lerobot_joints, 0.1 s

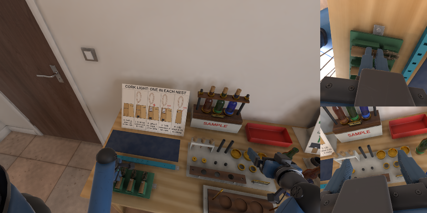R joints 31 -12 145 25 -83 -22, 453 -328 317, 82 0 -57, 0 -100 0, 94. L joints 13 -13 114 0 -101 77, 350 276 57, 0 0 -100, 100 0 0, 10. Torso joints 757. Base. Camera 109 14 881, 67 12 -73, 18 -98 0
{"right_j1.pos": 30.6, "right_j2.pos": -11.6, "right_j3.pos": 144.6, "right_j4.pos": 24.8, "right_j5.pos": -82.8, "right_j6.pos": -22.0, "right_grip.pos": 100, "left_j1.pos": 12.8, "left_j2.pos": -12.5, "left_j3.pos": 113.5, "left_j4.pos": 0.2, "left_j5.pos": -101.0, "left_j6.pos": 77.3, "left_grip.pos": 11, "t1.pos": 756.7, "forward.pos": 0.0, "left.pos": 0.0, "turn_left.pos": 0.0}

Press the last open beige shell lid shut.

{"right_j1.pos": 30.6, "right_j2.pos": -11.6, "right_j3.pos": 144.6, "right_j4.pos": 24.8, "right_j5.pos": -82.8, "right_j6.pos": -22.0, "right_grip.pos": 100, "left_j1.pos": 13.1, "left_j2.pos": -12.5, "left_j3.pos": 112.8, "left_j4.pos": 0.2, "left_j5.pos": -100.3, "left_j6.pos": 77.1, "left_grip.pos": 11, "t1.pos": 756.7, "forward.pos": 0.0, "left.pos": 0.0, "turn_left.pos": 0.0}
